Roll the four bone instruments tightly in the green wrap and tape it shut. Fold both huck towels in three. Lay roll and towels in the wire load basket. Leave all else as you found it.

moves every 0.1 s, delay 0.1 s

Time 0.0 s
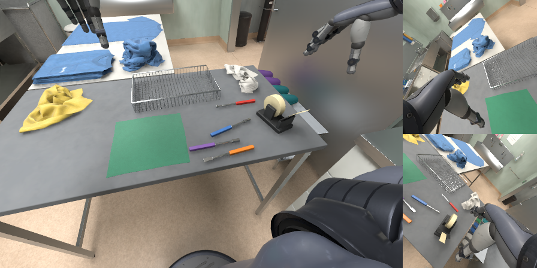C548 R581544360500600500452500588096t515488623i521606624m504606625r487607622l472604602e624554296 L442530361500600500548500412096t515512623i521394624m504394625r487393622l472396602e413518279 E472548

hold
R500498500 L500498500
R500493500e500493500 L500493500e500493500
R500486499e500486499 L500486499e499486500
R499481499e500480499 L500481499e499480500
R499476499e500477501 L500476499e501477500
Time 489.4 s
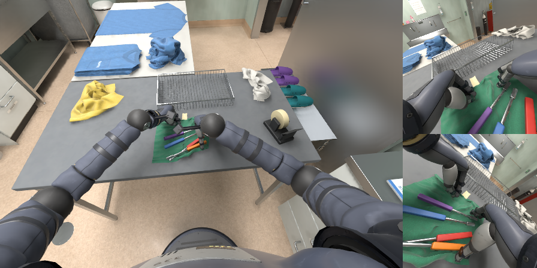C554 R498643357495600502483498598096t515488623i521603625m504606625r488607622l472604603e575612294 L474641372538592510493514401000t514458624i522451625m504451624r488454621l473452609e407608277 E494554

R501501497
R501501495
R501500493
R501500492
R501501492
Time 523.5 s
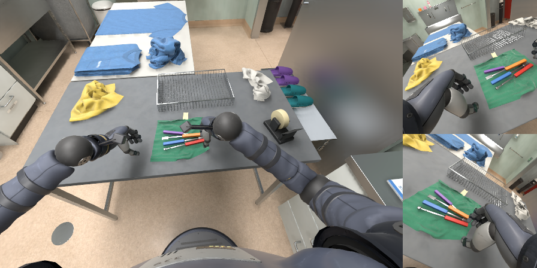C554 R503629342486599495489504599036t515521624i521573625m504572625r487573621l472575609e580614289 L442628333532594508510504401036t515479624i521428625m504427625r487427621l473425609e377594244 E494554

R501500497499500498500 L502500500500500501500
R500500497499500499500 L502500500
R500500497499500499500 L502500500
R501501497498500498500 L502501500499500501500
R501501497 L503501500
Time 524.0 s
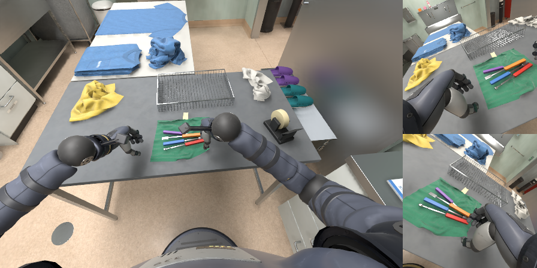C554 R503629340488599493489506599036t515521624i521573625m504572625r487573621l472575609e579614289 L443628333531595507510504401036t515479624i521428625m504427625r487427621l473425609e377595245 E494554

R501500497499500498500
R501500496499500498500 L502500499
R500500497 L502500499500500501500
R500501497499500499500 L502501499
R501501497498500498500 L502501500
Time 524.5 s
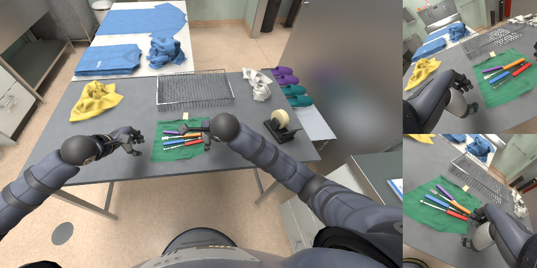C554 R504630339491599491490508599036t515521624i521573625m504572625r487573621l472575609e578614290 L444628333530595507510504401036t515479624i521428625m504427625r487427621l473425609e378596246 E494554

R501501497 L503501500
R500501498499500499500
R500502498499500498500 L502501500499500501500
R500502498499500498500 L502501500
R501502498 L502501500
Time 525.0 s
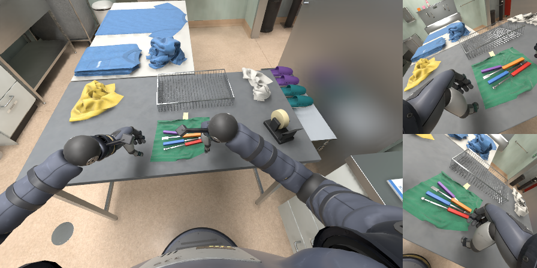C554 R504631337495599488490511599036t515521624i521573625m504572625r487573621l472575609e577614290 L446629333529595506510503401036t515479624i521428625m504427625r487427621l473425609e379597247 E494554

R501502498499500499500 L502500500
R501503497 L503500499
R500504498
R500504498 L502501500
R500504498 L502501500500500501500
